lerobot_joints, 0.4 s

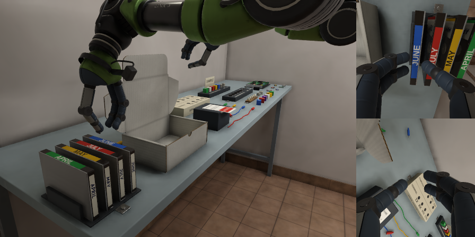R joints 2 6 107 12 -106 16, 602 -211 262, 72 0 -69, 66 -31 68, 24, tips 0 -21 146, 12 20 147, -12 20 147. L joints -9 16 78 -40 -98 -86, 563 217 149, 0 0 -100, 1 100 0, 18, tips 0 18 146, 12 -17 146, -12 -17 146. Torso joints 843. Camera 171 544 315, 51 -81 -30, -84 -54 1
{"right_j1.pos": 1.6, "right_j2.pos": 5.8, "right_j3.pos": 107.4, "right_j4.pos": 12.1, "right_j5.pos": -105.6, "right_j6.pos": 16.1, "right_grip.pos": 19, "right_thumb_x.pos": 0.0, "right_thumb_y.pos": -21.1, "right_thumb_z.pos": 145.6, "right_index_x.pos": 11.5, "right_index_y.pos": 20.4, "right_index_z.pos": 147.0, "right_middle_x.pos": -11.5, "right_middle_y.pos": 20.4, "right_middle_z.pos": 147.0, "left_j1.pos": -8.9, "left_j2.pos": 16.2, "left_j3.pos": 77.9, "left_j4.pos": -40.2, "left_j5.pos": -98.3, "left_j6.pos": -86.4, "left_grip.pos": 14, "left_thumb_x.pos": 0.0, "left_thumb_y.pos": 17.8, "left_thumb_z.pos": 145.6, "left_index_x.pos": 11.5, "left_index_y.pos": -17.1, "left_index_z.pos": 146.5, "left_middle_x.pos": -11.5, "left_middle_y.pos": -17.1, "left_middle_z.pos": 146.5, "t1.pos": 843.3}

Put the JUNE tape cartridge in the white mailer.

{"right_j1.pos": 1.6, "right_j2.pos": 5.8, "right_j3.pos": 107.5, "right_j4.pos": 12.1, "right_j5.pos": -105.6, "right_j6.pos": 16.1, "right_grip.pos": 19, "right_thumb_x.pos": 0.0, "right_thumb_y.pos": -21.4, "right_thumb_z.pos": 145.1, "right_index_x.pos": 11.5, "right_index_y.pos": 21.0, "right_index_z.pos": 146.6, "right_middle_x.pos": -11.5, "right_middle_y.pos": 21.0, "right_middle_z.pos": 146.6, "left_j1.pos": -8.9, "left_j2.pos": 17.1, "left_j3.pos": 70.3, "left_j4.pos": -39.7, "left_j5.pos": -93.1, "left_j6.pos": -82.6, "left_grip.pos": 14, "left_thumb_x.pos": 0.0, "left_thumb_y.pos": 18.4, "left_thumb_z.pos": 145.0, "left_index_x.pos": 11.5, "left_index_y.pos": -17.2, "left_index_z.pos": 146.3, "left_middle_x.pos": -11.5, "left_middle_y.pos": -17.2, "left_middle_z.pos": 146.3, "t1.pos": 843.3}
